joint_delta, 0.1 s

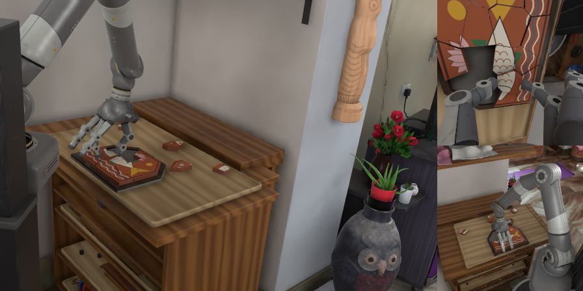R joints 52 32 29 120 -28 52 -161, 433 -162 53, -14 16 -98, -68 70 21, 48, tips 0 -38 176, 30 112 167, 0 34 178, -30 111 167. Torso joints 710. Base. Camera -999 -486 706, 92 -2 -38, 3 -99 10

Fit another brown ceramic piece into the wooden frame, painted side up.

R499502499501499497502485t500504499i500500500m500495499r500500500 B500500500
